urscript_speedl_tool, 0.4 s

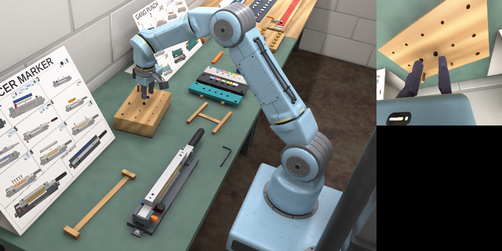R -87 750 1104, 0 100 0, -52 0 -85, 31. Base. Camera 1717, 5 62 78, 100 -9 0

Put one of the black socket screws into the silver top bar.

speedl(in_tool([-0.004, -0.004, 0.000, -0.01, 0.01, -0.02]), a=5)
rq_move(146)
set_base([0.000, 0.000, 0.000])
